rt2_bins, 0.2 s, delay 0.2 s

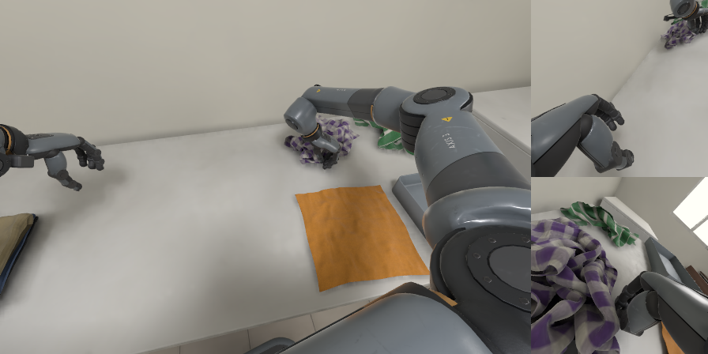R 580 -440 815, 1 0 -100, -42 -91 0, 0, tips 17 46 120, 24 54 123, 6 57 124, -13 52 121. L 601 210 999, 1 1 -100, -84 55 0, 45, tips 17 -16 124, 26 -77 125, 6 -78 124, -15 -78 121. Base. Head -23 49. Camera 121 -29 1386, 61 -26 -75, -39 -92 0

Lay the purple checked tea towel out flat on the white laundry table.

0 126 130 140 128 128 128 255 128 128 128 128 127 128 128 128 128 128 128 128 128 128 128 128 128 128 133 128 128 128 128 128 128 128 128 128 128 128 128 128 128 128 128 128
